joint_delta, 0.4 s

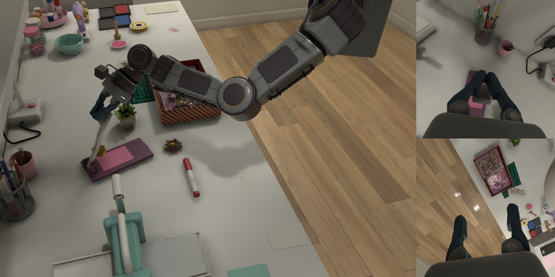R joints 164 26 56 100 69 -62 59, 334 -142 489, 11 19 -98, 96 22 15, 72. L joints 44 28 136 74 -17 80 58, 575 334 179, 55 56 -62, 71 -70 0, 0. Torso joints 573. Base. Camera 151 1044 775, 15 -74 -66, -98 -19 0

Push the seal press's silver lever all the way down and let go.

R500500500500500500499500 L468524369571419537565501 B500500500
